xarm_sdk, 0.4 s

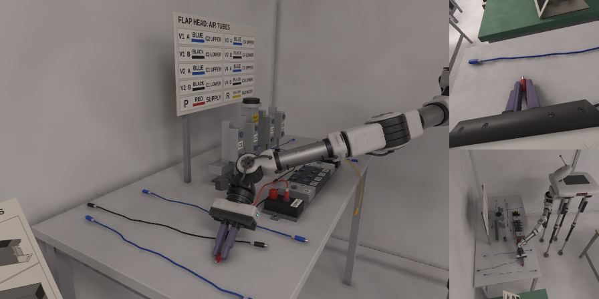R 681 674 866, -6 72 -69, 100 9 0, 11. Base. Camera 342 1201 1300, 51 -81 -28, -85 -53 1
arm.set_servo_cartesian([681.4, 674.1, 865.5, -179.8, -46.3, 94.8])
arm.set_gripper_position(82)
base.move(0.0, 0.0, 0.0)

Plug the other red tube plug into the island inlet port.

arm.set_servo_cartesian([680.6, 673.9, 882.6, -179.7, -46.2, 94.8])
arm.set_gripper_position(3)
base.move(-0.1, 0.1, 0.0)
